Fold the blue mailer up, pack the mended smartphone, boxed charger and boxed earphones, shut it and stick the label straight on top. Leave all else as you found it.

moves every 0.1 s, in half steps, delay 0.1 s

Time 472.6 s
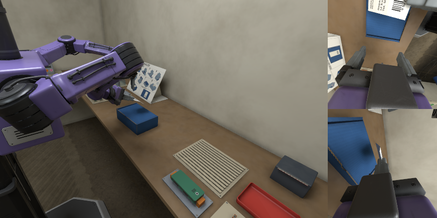C528 R457599461568542560531409528000e470527380 L441596489500600500425500433092e359531497

hold
hold
hold
hold
R503510495500498500500
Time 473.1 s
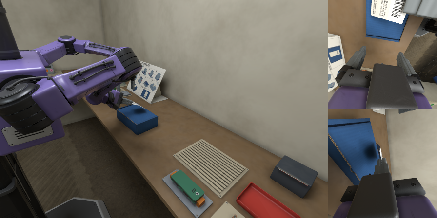C528 R455604462568542560531409528000e468531384 L442596489500600500425500433092e359532497

R504520491500496500500
R504528491
R501528494
R497530494
R493532493
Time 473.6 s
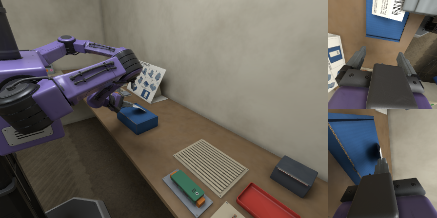C528 R456608461567542561531409528000e468532384 L442596489500600500425500433092e359532497

R490534492e499526508
R490534492
R493534493
R493532493
R495532495
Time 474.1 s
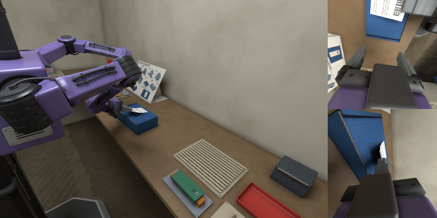C528 R454616459567542561531409528000e468537386 L442596489500600500425500433092e359531497

R495528495500500500510
R498518498500500500508
R498506498500500500513
R500496500
R498494498
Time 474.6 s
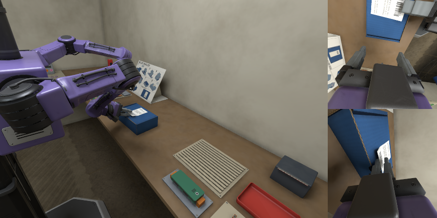C528 R454620458567542561531409528013e466541388 L442596489500600500425500433092e359532497

R490492490
R480492481
R473490474
R471490475e500500500
R480494481
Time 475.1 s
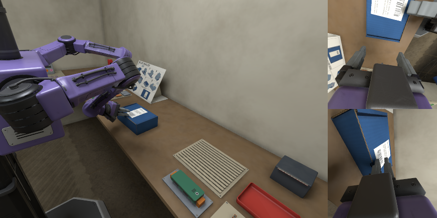C528 R450618455567542561531409529013e466539388 L442596489500600500425500433092e359532497

hold
R500500498500500500500
R500500500
hold
R503498495 L502500498500500500488
R521488472 L510506486
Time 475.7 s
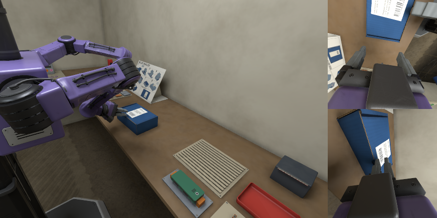C528 R448618454567542561531409529013e466540388 L442596489500600500425500433092e359532497

R545478447498500502511 L522512474500500500484
R569470433493500507500e558444427 L532518464
R582468436486500515519e564436405 L536518461500498500486
R588468446480502522500e563430387 L535522459
R590466457474502527517e553430377 L535526459500498498488
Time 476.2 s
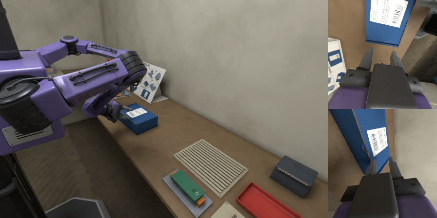C528 R458614444565547560534412532042e474532377 L446598484499600500426499433050e364532495

R591464463471500532500e541434369 L537534457
R591462463469500532517e533448368 L541538456500500498488
R591462461472500534500 L542544454
R591464461471500532518 L544550451500500500488
R591462463471500532500 L544552451e556526474
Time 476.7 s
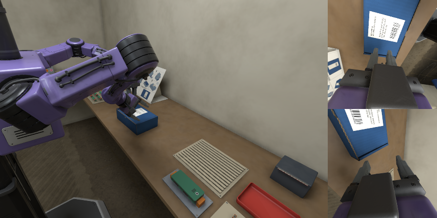C528 R478606435552571547552430548076e484519350 L454606475500600500426500433026e374534492

R583464465473500529500 L542554454e552532474
R559474475480500522500 L529562468e541536480
R528486487490498512500 L515568483e525538489
L503564495e513534496
L498548500e506524499
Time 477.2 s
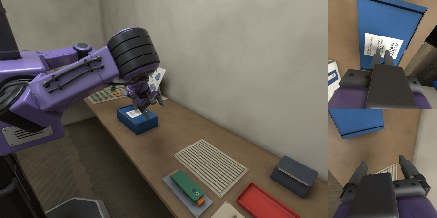C528 R493600428537587534564450558094e484516335 L462618466499600500426499433014e384541487

L498526500e504514499
L498510500
L498494500
L498482500500500502531
L498478500
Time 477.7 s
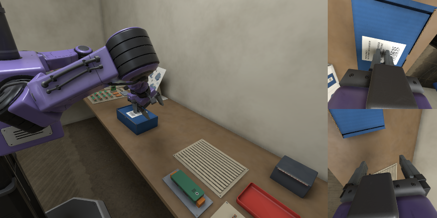C528 R493599428536587534564450559094e484516335 L462623466500600500426500433014e385543487

hold
hold
R500500500 L500498500500500500531
hold
hold
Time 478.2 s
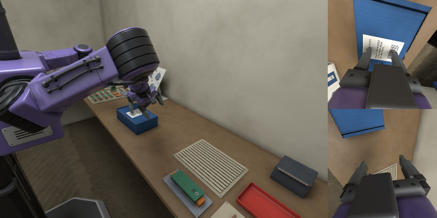C528 R493599428537587534564450559094e484516335 L462621466500600500426500433074e384542487

hold
hold
L500508500
L500516500
L500524500
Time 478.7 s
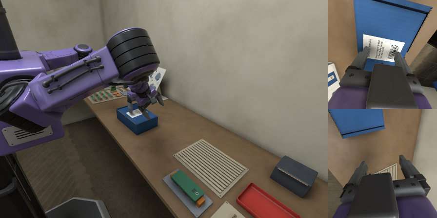C528 R493599429537587534564450559094e484516335 L462621466500600500426500433077e385542487

L500522500
L498516500
L498508500498500500500
L498486500e491500506
L492460503498500502505
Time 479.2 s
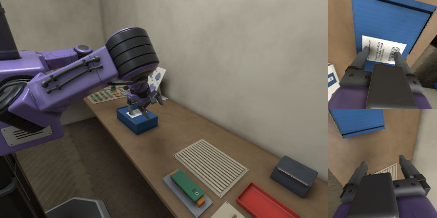C528 R493599428537586534564450559094e484516335 L462623466501600501426501433077e385543487

L469432518
L441414533500500500510
L421408545e412452540
L414408550498500500506e403456538
L414408552e404460530
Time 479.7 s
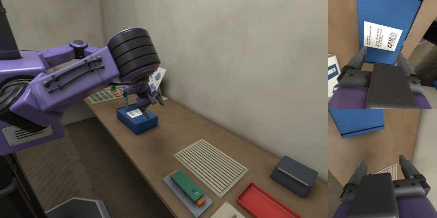C528 R493600428536587534564450559094e484516335 L454610471501600501426501433088e375536492

L418412551e407464523
L441438535
hold
hold
hold
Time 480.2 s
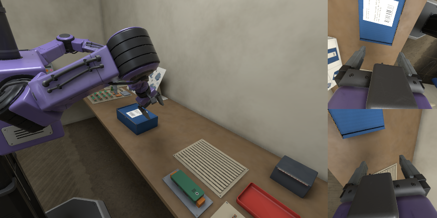C528 R493599429537587534564450559094e484516335 L439595479501600500426500433094e358529497

L502500500
hold
hold
hold
L498498500
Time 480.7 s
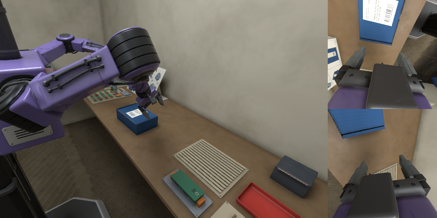C528 R493599429537587534564450559094e484516335 L440595479500600500426500433094e358529496

hold
hold
hold
hold
hold
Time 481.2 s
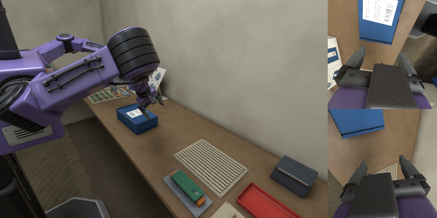C528 R493599429537587534564450559094e484516335 L439594479500600500426500433094e358529496

hold
hold
hold
hold
hold
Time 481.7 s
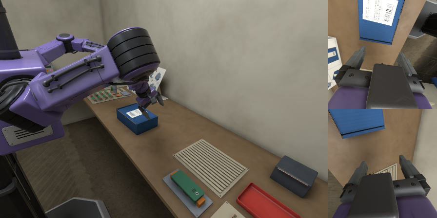C528 R493600429537587534564450559094e484516335 L439594480500600500426500433094e358529496

done
